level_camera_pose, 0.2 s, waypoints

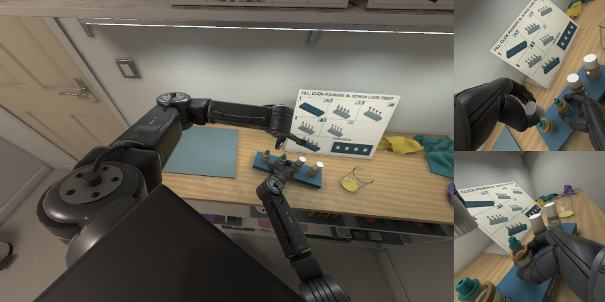R 247 573 375, 2 46 89, 100 0 -2, 29, tips 13 17 104, 20 59 105, 5 59 105, -8 35 48, -18 34 43. L 203 451 386, 0 100 -1, -55 -1 -84, 19, tips 13 -23 104, 21 -54 105, 6 -55 105, -8 -35 48, -18 -35 43. Base. Head 36 52. Camera 1480, 0 79 61, 100 0 0
R562643344502546589600500498029t500500500i500500500m500500500r500500500l500500500 L551613346500600499445499416019t500500500i500500500m500500500r500500500l500500500 B500500500 E500500

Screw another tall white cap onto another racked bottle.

R562643344502546589600500498014t502528490i498484496m499485494 L561618345500600500458500409004t503472489i497514495m499515494r500499499l500500499
